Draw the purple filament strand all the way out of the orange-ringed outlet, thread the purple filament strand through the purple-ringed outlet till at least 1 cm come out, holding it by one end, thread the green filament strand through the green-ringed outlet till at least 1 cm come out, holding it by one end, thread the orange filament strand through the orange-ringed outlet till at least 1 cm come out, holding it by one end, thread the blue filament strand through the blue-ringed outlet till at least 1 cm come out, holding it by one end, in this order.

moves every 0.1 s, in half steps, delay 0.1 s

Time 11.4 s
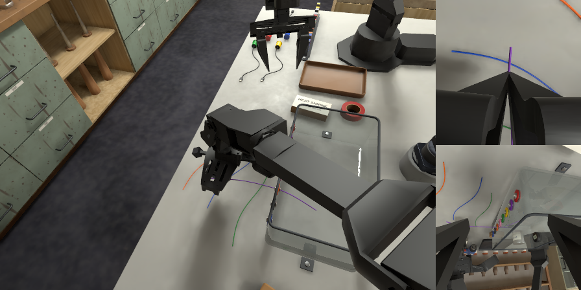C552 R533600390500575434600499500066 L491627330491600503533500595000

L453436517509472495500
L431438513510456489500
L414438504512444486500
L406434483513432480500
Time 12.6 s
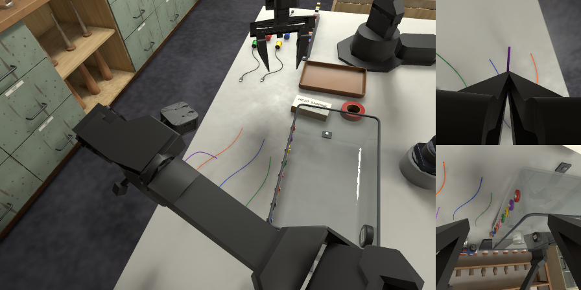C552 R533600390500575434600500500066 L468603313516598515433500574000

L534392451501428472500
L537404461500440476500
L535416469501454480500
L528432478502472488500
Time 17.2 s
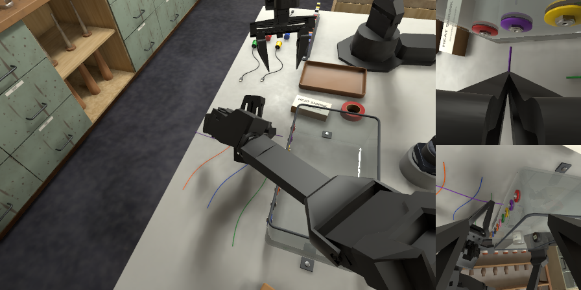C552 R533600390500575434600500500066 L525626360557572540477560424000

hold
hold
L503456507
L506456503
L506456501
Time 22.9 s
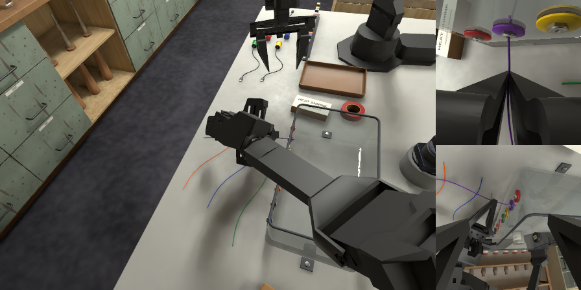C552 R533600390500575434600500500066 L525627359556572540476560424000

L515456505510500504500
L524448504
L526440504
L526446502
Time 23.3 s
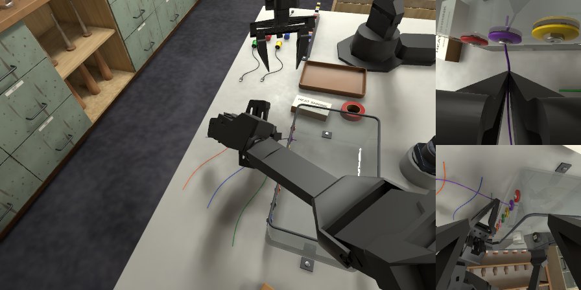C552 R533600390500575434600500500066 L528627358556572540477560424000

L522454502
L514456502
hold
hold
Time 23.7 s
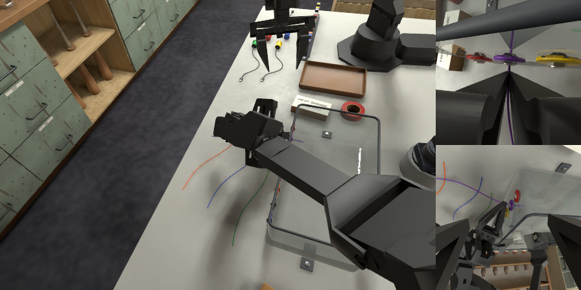C552 R533600390500575434600500500066 L531626357556572540476561424000

hold
L501458508510500504516
hold
hold
hold
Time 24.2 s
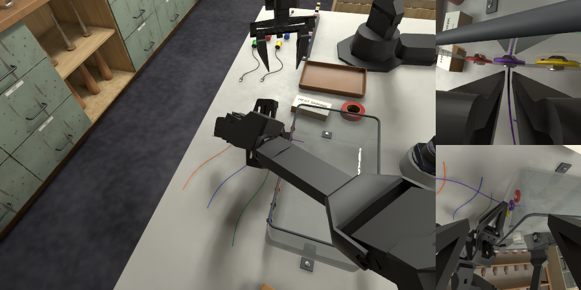C552 R533600390500575434600500500066 L531626357557572540477561424010

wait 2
L495458507
L475454504507502505500
L451450500507506507503
L421444497510518516500
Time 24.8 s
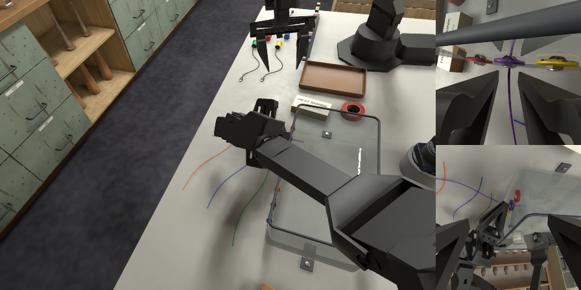C552 R533600390500575434600500500066 L530624357557572540475561425018

L401450488510532526503
L402454454514552539500
L414454417515566547503
L432462382514578549500
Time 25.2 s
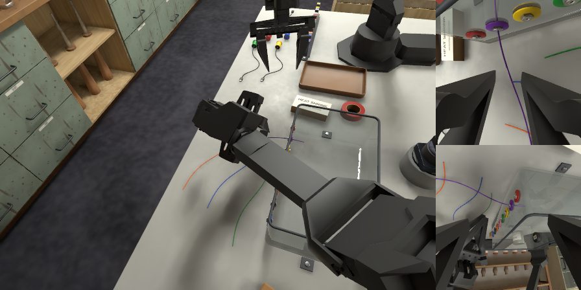C552 R533600390500575434600500500066 L516620351553579530448559438024

L442464361512582549504
L447460350511586544500
L450466346506588537500
L454472347501586531500
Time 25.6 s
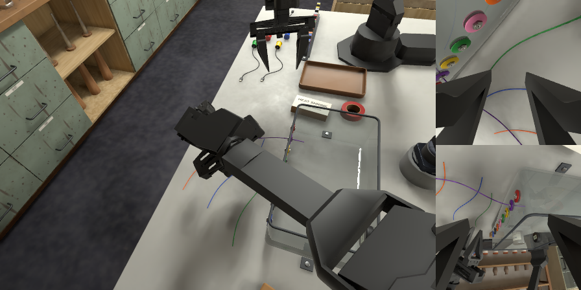C552 R533600390500575434600500500066 L507620328544589511414545477028

L457474353498580524500
L462484372497572520500
L468496396496562513500
L483520430496548510500
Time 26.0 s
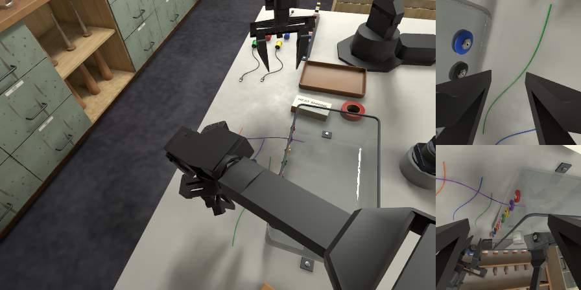C552 R533600390500575434600500500066 L501622306536593491409537516028

L494536461495532505500
L499528484499518504500
hold
hold
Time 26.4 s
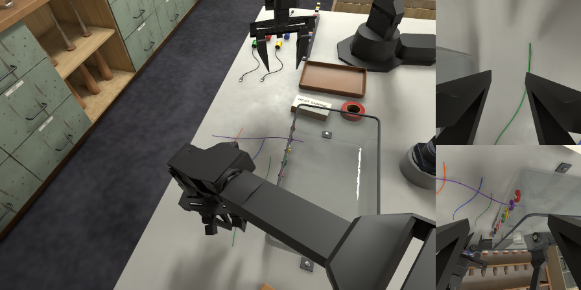C552 R533600390500575434600500500066 L500627301533593484411536528028

hold
L501502520502500502479
L500510536502498502471
L501520545501496504500
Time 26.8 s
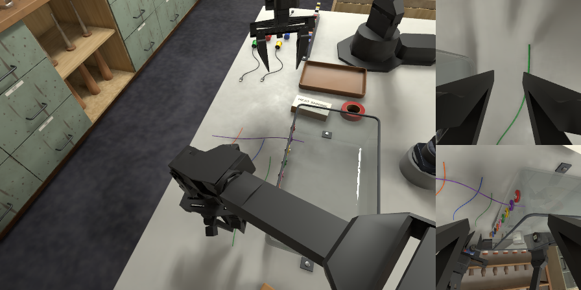C552 R533600390500575434600500500066 L500629302533593483411537527015

L501528541
L504532525502498502500
L500530510502500500500
L489516508
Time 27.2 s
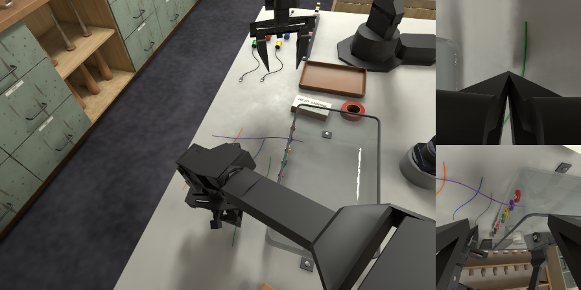C552 R533600390500575434600500500066 L502634306533593483411537526000

L474504512502500502500
L460494520
L449494524
L443494525
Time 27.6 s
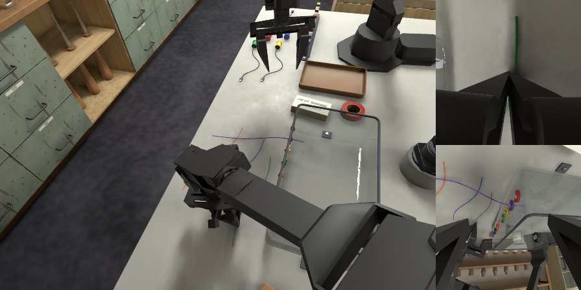C552 R533600390500575434600500500066 L499636308534592481411538526000

L446488522
L457468517507498509500
L470444509508498513517
L482430499508500524500
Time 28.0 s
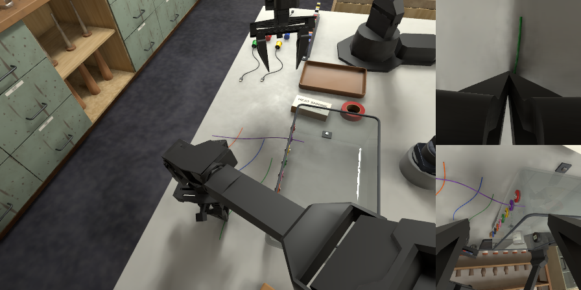C552 R533600390500575434600500500066 L494635310533593482411537526000

L485418493512504536530
L484420487518508550500
L485434481519512556500
L487458480516514551500
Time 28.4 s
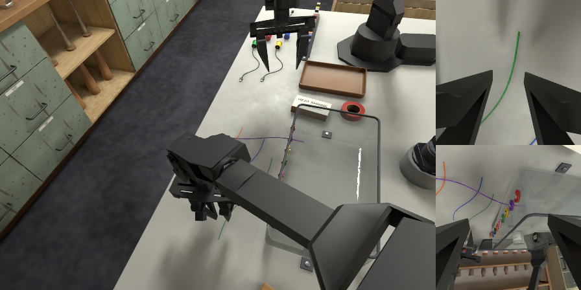C552 R533600390500575434600500500066 L492628307517598486406520529030

L491474482513512543500
L494482489512508528500
L494480497
hold
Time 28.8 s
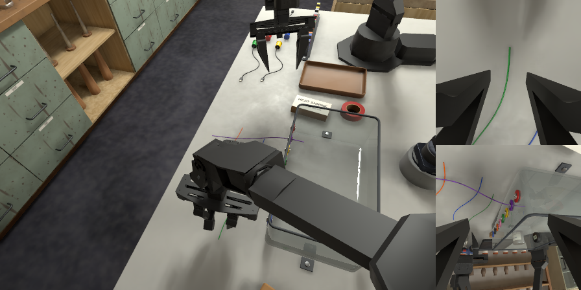C552 R533600390500575434600500500066 L491628304497599490406500535030

L495472505505502507500
hold
L495476505505502505487
L497498508502504502500
L498524510500506502483
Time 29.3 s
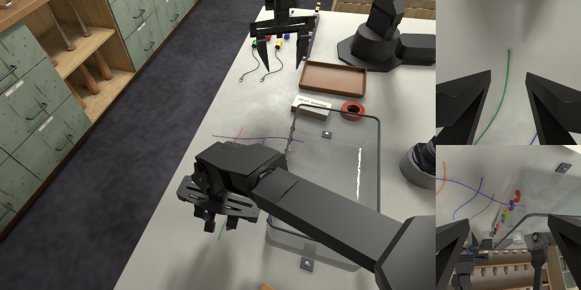C552 R533600390500575434600500500066 L491628304496599490407500535025

L500540510
L503546509500504500500
L503536507
L501526504
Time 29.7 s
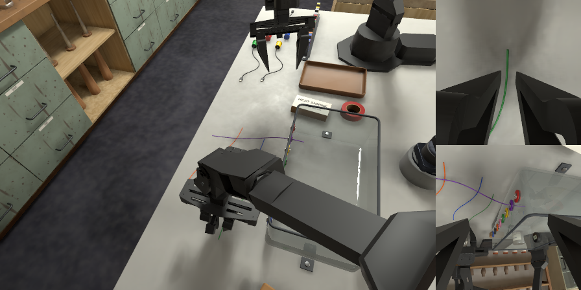C552 R533600390500575434600500500066 L491635305496599490407500538012

L501514504
L501510504
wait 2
L499502506502500502500
L499494508503500505497
L498492510
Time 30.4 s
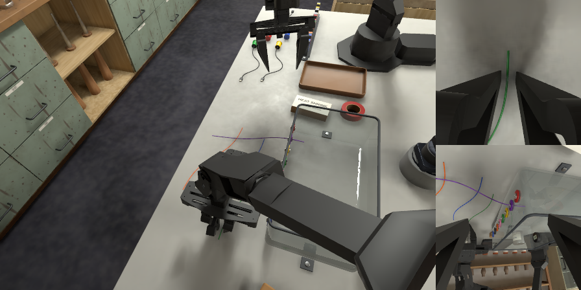C552 R533600390500575434600500500066 L491636305496599490407500538012

L496492510
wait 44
L496492510506500503497
hold
hold
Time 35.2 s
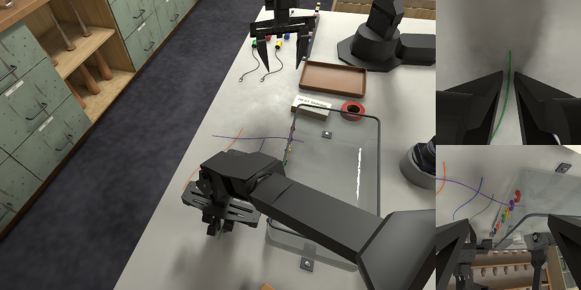C552 R533600390500575434600500500066 L492636304496599490407500538006

L494492509
hold
hold
L494490509
L495488507
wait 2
L495488507505500505497
hold
L495488507
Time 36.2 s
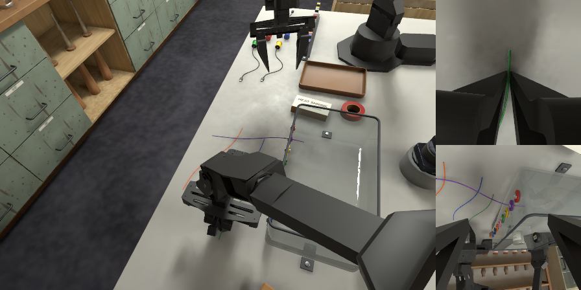C552 R533600390500575434600500500066 L492636305496599490407500538001

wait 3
L492466511505500505500
L488446514507500505500
L484430514
L479422515
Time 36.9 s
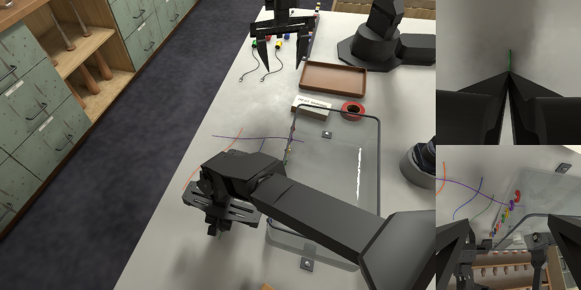C552 R533600390500575434600500500066 L492635305496599490407500538000

L476420512509500508500
L476428510
L480438509
L484450510
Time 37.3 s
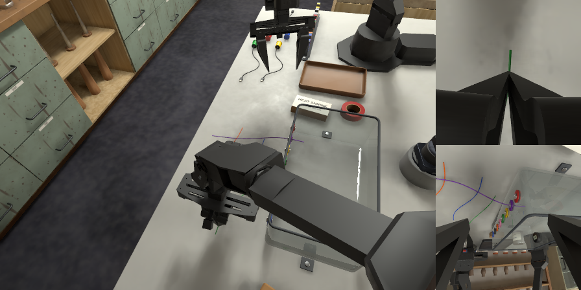C552 R533600390500575434600500500066 L490628305495599490408499538000

hold
hold
R487488478 L487466520508492501500
R476488458499500504500 L484466534507482497500
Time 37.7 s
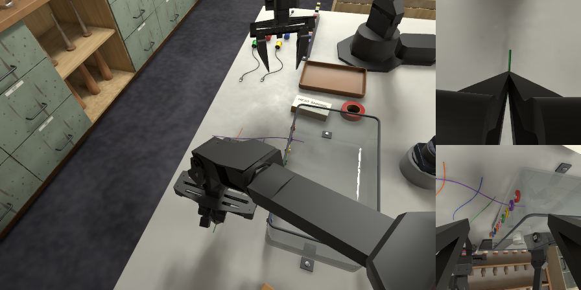C552 R533600390500575434600500500066 L489627306495599491408499538000

R468488438501500504500 L482456550509468493500
R465486429501498506500 L486448561510460489500
R466486434501498506500 L489426577515450484500
R471486445501498506500 L497412591518442479500
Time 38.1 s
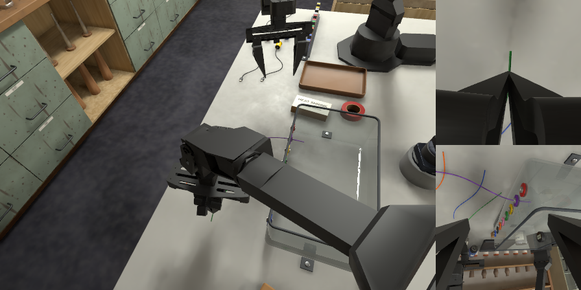C552 R529600381500576435600500500066 L487622313501600494402503521000

R478486462 L512408599519434469500
L528416600518430462500
L547444595517430456500
L561476587516430452500
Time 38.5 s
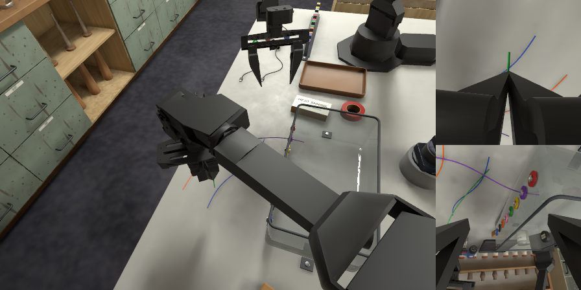C552 R526600376500577436600500501066 L490611327519598506403520483000

L574512579510430449500
L582536570505430446500
L583538560502432448500
L579530551502436452500
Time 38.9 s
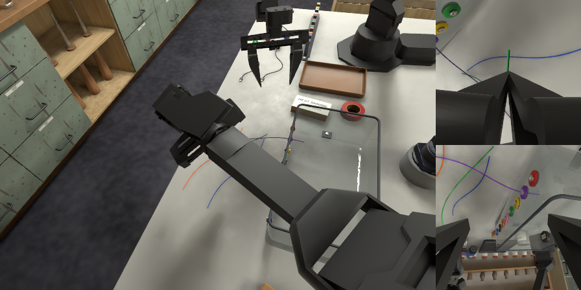C552 R526600376500577436600500501066 L499612337538591519424542451000

L569520540500442460500
L558508530502448466500
L552494519502460476500
L547484510505472485500
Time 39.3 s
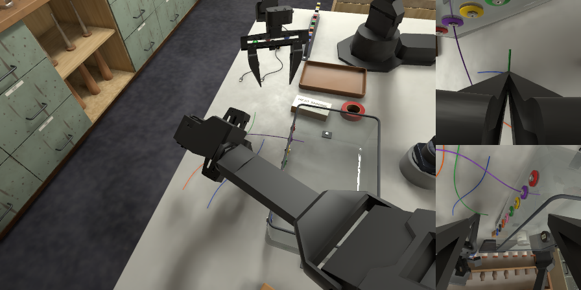C552 R526600376500577436600500501066 L511623343552580531458555428000

L538474504505484493500
L530466503
L520462503
L513460504
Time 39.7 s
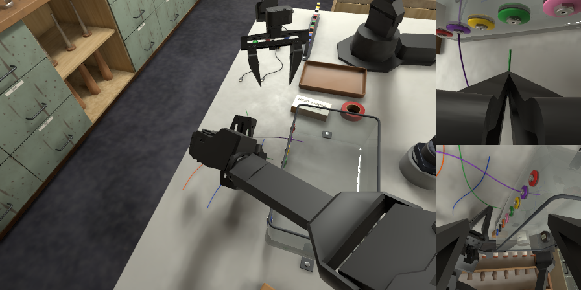C552 R526600376500577436600500501066 L518626343555576536473557422000

hold
hold
hold
hold
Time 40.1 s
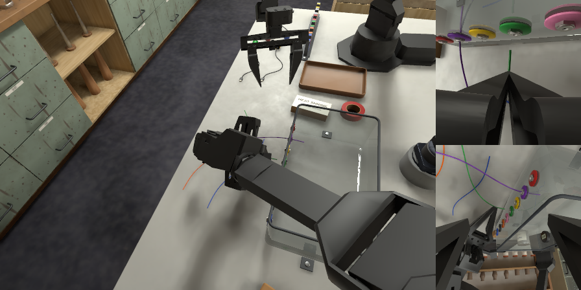C552 R526600376500577436600500501066 L519626342554576536473557422000

L503462505
L506462501
L508460499
L508460499
hold
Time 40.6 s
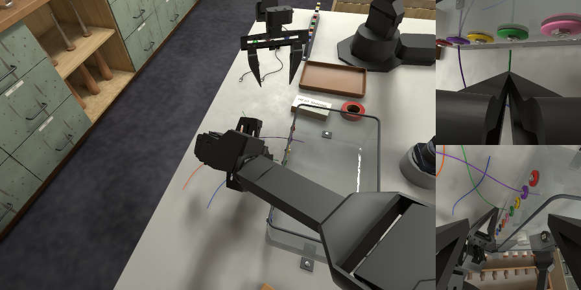C552 R526600376500577436600500501066 L520625341554576536473557422000

hold
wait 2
L503462509
hold
L509462506
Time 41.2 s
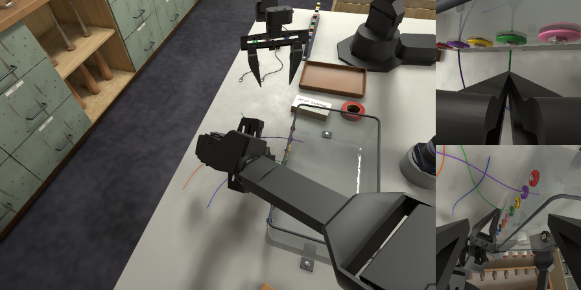C552 R526600376500577436600500501066 L521625341554575536473557422000

L512464504
L510464504
hold
hold
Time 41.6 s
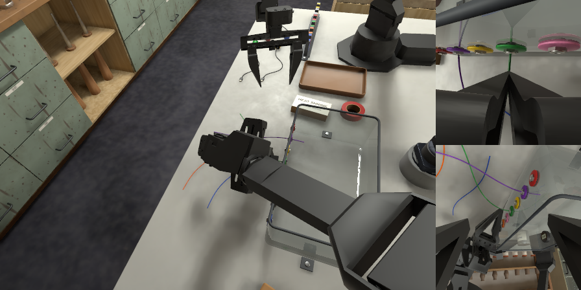C552 R526600376500577436600501501066 L522625340554575536473557422000

hold
L505464505
L512466504
L516466503
L518466503
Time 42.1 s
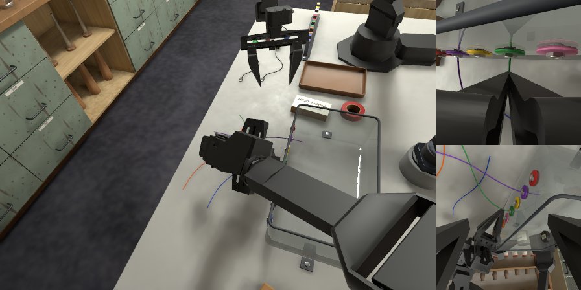C552 R526600376500577436600501501066 L523625340554576537473557422000

hold
L507466507507500505521
hold
hold
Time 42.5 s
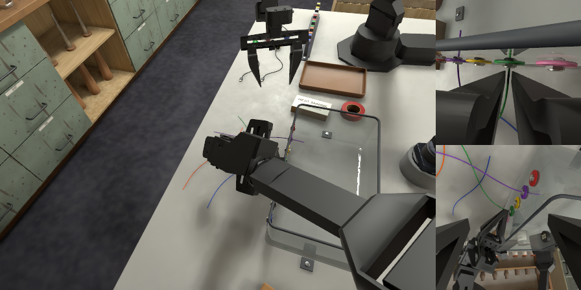C552 R526600376500577436600501501066 L525625339554576537473557422014

hold
L499466506
hold
L497468506
L492478509506500503500
L486488510504500503500
L480490513
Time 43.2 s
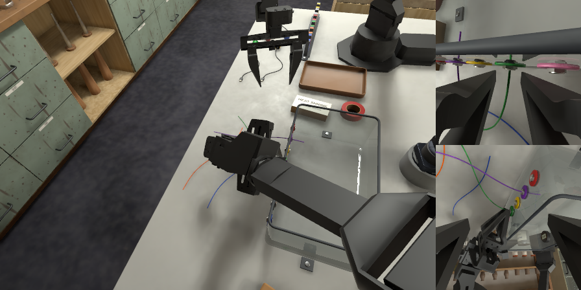C552 R526600376500577436600501501066 L525625339554576537473557422021

L477494515
L475496516
L477496519
L478496521
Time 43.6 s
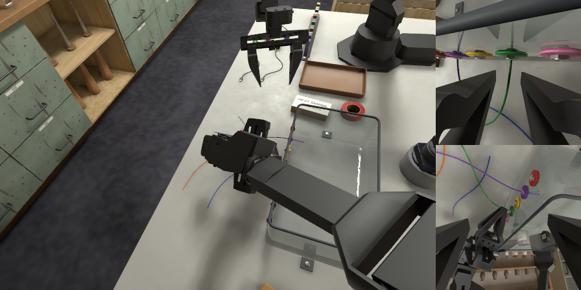C552 R526600376500577436600501501066 L523626341554576537473557422021

L481494519
hold
L488488510
hold
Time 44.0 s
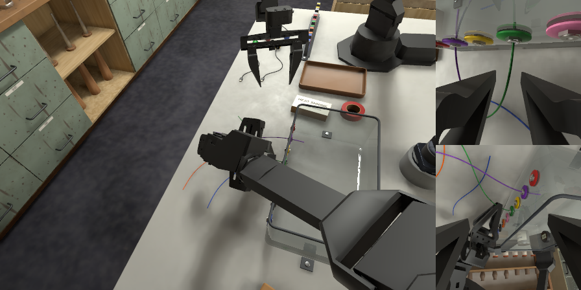C552 R526600376500577436600501501066 L521627343554576537473557422021

hold
L494474501
L496464497504500503497
L496460497
hold
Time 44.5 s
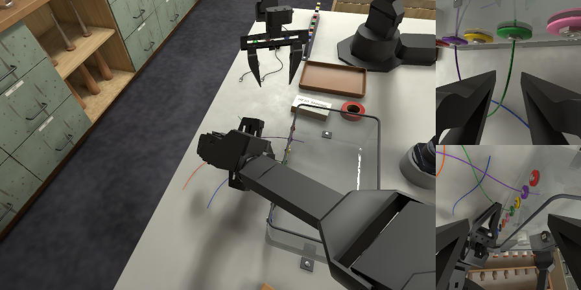C552 R526600376500577436600501501066 L521627343555576536473556422018

L496460501508500503497
hold
L495464503508500503497
hold
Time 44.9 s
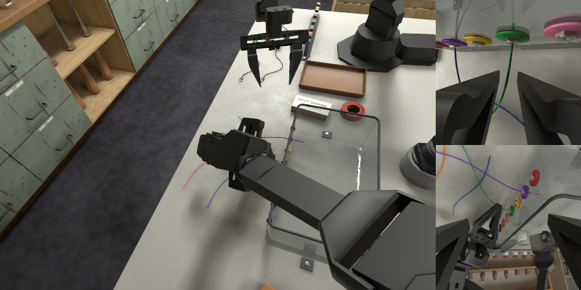C552 R526600376500577436600501501066 L521627342555576536473556422015

L495464503507500505497
hold
L495464505507500505497
hold
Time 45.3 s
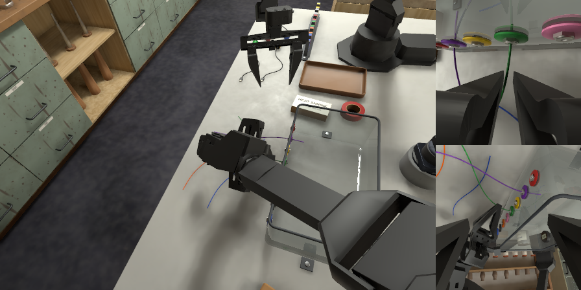C552 R526600376500577436600501501066 L521627342555576536473556422008

hold
L495462505
L501462506509500506500
R495486495497500504500 L510460504
L516460503511500506500
L520460499
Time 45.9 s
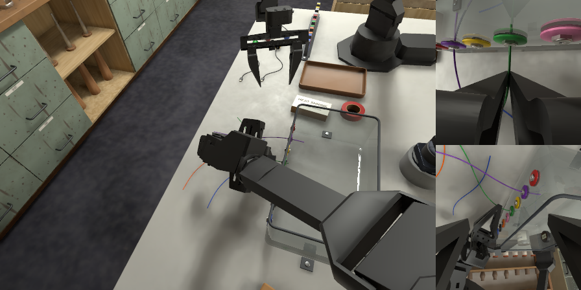C552 R526600376500577436600501501066 L522627341555576536473557422001

L520460499
L518462499507500505500
L512462502
hold
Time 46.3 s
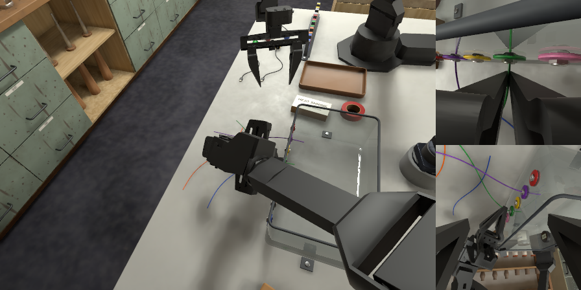C552 R526600376500577436600501501066 L525626340554576537473557423001

hold
hold
L501466506507500505515
hold
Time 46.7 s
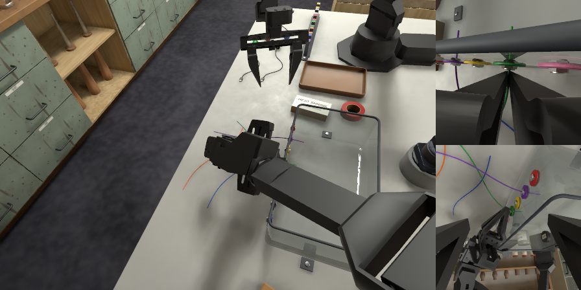C552 R526600376500577436600501501066 L525626340554576537473557423004

hold
hold
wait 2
L485462508507504505500
L461458506507506505500
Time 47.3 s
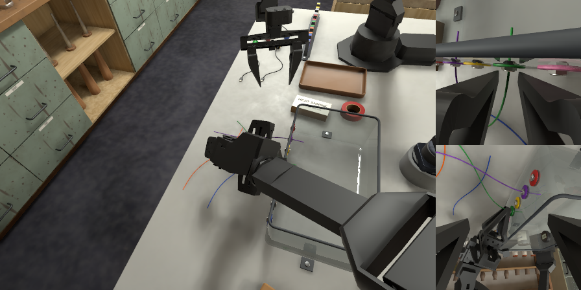C552 R526600376500577436600501501066 L526626340554576537473557422016

L430452505510518514500
L402454504514532527500
L391462500518550539504
L393466497522566550500
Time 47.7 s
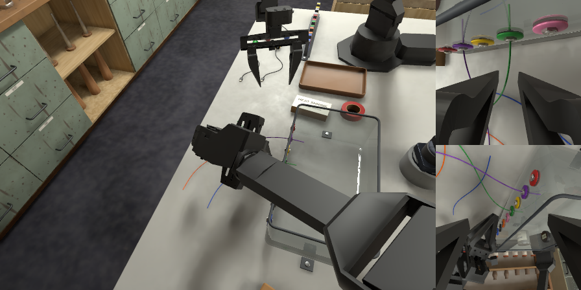C552 R526600376500577436600501501066 L514621340551579533455557432019

L400474490521576556504
L408482483519582560500
L408486479514582561503
L408488477510584560500
